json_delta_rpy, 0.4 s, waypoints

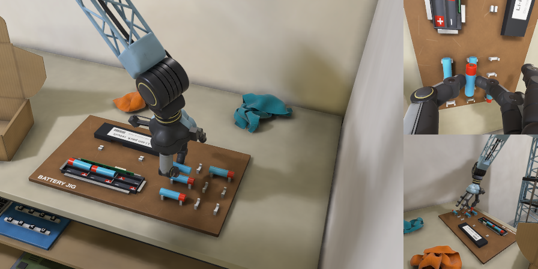R 549 -289 97, 24 -6 -97, 96 -13 25, 13, tips 0 -20 176, 30 100 175, 0 17 178, -30 100 175. Camera -275 -498 839, 78 14 -61, 21 -98 4

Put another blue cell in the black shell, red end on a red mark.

{"arm": {"position": {"x": -12.4, "y": 111.5, "z": -9.2}, "rotation": {"roll": 5.7, "pitch": -4.4, "yaw": -0.5}, "grip": 0.00, "thumb": {"thumb_x": 0.0, "thumb_y": 8.4, "thumb_z": -3.1}, "index": {"index_x": 0.0, "index_y": -0.4, "index_z": 0.2}, "middle": {"middle_x": 0.0, "middle_y": -12.3, "middle_z": -4.5}, "ring": {"ring_x": 0.0, "ring_y": -0.4, "ring_z": 0.2}}}
